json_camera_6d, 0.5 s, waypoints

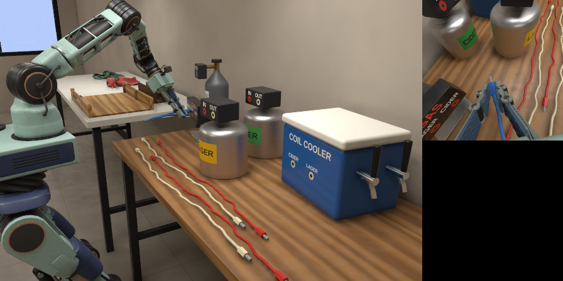R -124 -116 1542, 56 83 -3, -45 28 -85, 15. Base. Camera 542, -1 -95 -32
{"arm": {"position": [-0.124, -0.116, 1.542], "rotation": [0.695, -0.488, -0.528, -0.451, 0.277, -0.849], "gripper": 0.015}, "base": [0.000, 0.000, 0.000]}

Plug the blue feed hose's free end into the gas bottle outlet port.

{"arm": {"position": [-0.131, -0.278, 1.621], "rotation": [0.767, -0.634, -0.101, 0.125, 0.301, -0.945], "gripper": 0.000}, "base": [0.000, 0.000, 0.000]}
